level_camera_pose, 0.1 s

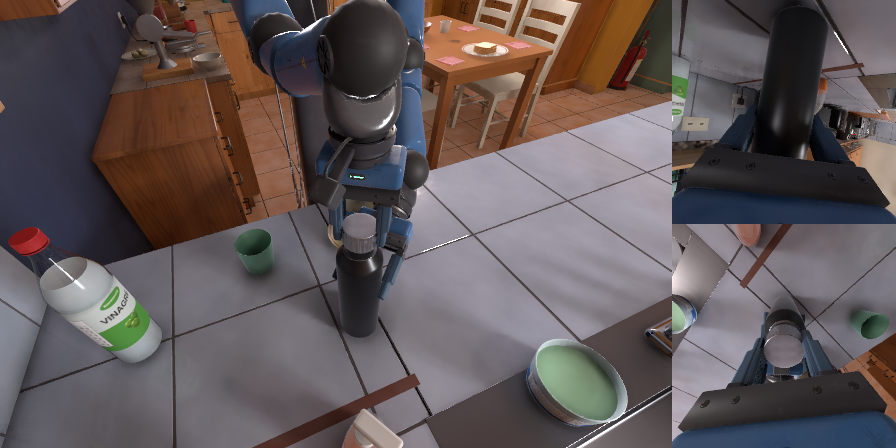R 18 305 296, 0 100 0, -97 0 24, 48. L 20 435 301, -43 44 -79, 88 0 -48, 70. Camera 559, -3 70 71, 100 5 0
R505576324500600500403500524048 L505609325457544421588500452070

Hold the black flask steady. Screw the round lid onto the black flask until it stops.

R505578324500600499401500512037 L505609325457544421588500452058
